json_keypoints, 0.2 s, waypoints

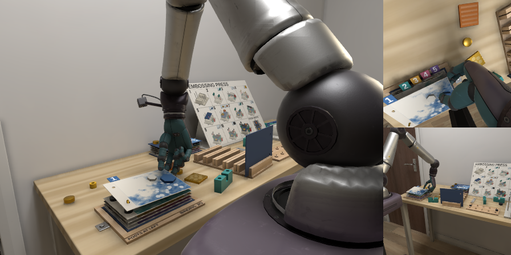R 455 -58 63, -40 68 -61, 22 -58 -79, 22, tips 15 29 124, 24 65 125, 6 67 126, -10 40 66, -21 39 60. Base. Camera -23 296 298, 71 -67 -21, -69 -72 -3
{"arm": {"points": [502.9, -139.5, 136.5, 450.2, -45.6, 79.5, 459.4, -69.7, 46.6], "thumb": [15.5, 29.2, 124.0], "index": [23.6, 64.9, 125.5], "middle": [5.7, 67.2, 126.1], "ring": [-10.0, 40.2, 65.8], "little": [-21.4, 38.7, 59.6]}, "base": [0.0, 0.0, 0.000]}

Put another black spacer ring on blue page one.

{"arm": {"points": [498.5, -129.2, 150.4, 448.3, -46.3, 76.6, 460.4, -74.3, 48.6], "thumb": [15.4, 28.9, 123.4], "index": [24.2, 65.4, 125.4], "middle": [6.7, 65.2, 125.1], "ring": [-10.0, 40.2, 65.9], "little": [-20.7, 38.9, 59.1]}, "base": [-0.5, -0.9, 0.001]}
